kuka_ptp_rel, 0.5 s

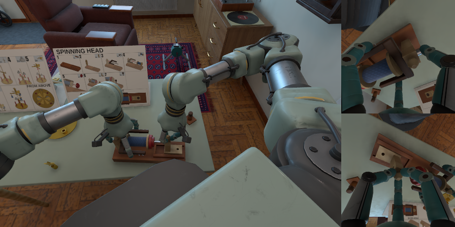R joints 79 55 -98 135 99 -88 53, 347 -195 898, 2 16 -99, 58 80 14, 13, tips 0 -13 146, 12 7 146, -13 8 146. L joints 73 5 -89 92 109 -109 -3, 436 -56 871, -2 0 -100, 57 82 -1, 108, tips 0 57 147, 57 -31 147, -57 -31 147. Torso joints 401. Base. Head -32 52. Camera 90 -42 1429, 52 -33 -79, -54 -84 0

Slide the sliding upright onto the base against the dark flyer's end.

R: PTP_REL {A1 -0.54, A2 -0.85, A3 -0.64, A4 1.37, A5 -2.51, A6 -1.06, A7 3.03}
R: GRIP(0.0)
R: SET_index({index_x 0.3, index_y 1.0, index_z 0.8})
L: GRIP(93.5)
L: SET_index({index_x -1.0, index_y -0.8, index_z 0.5})
L: SET_middle({middle_x 0.7, middle_y -1.0, middle_z -0.5})
